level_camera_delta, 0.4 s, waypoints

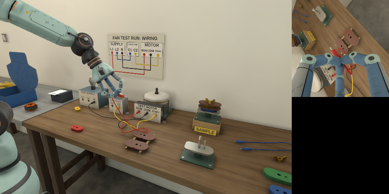R -120 242 695, 56 83 -10, -81 56 17, 1, tips 0 -7 130, 9 4 133, -9 3 133. Base. Camera 489, 0 34 94, 100 -1 0

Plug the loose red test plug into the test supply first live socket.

R443506583500480499499t500506497i486494489m514494489 B500500500
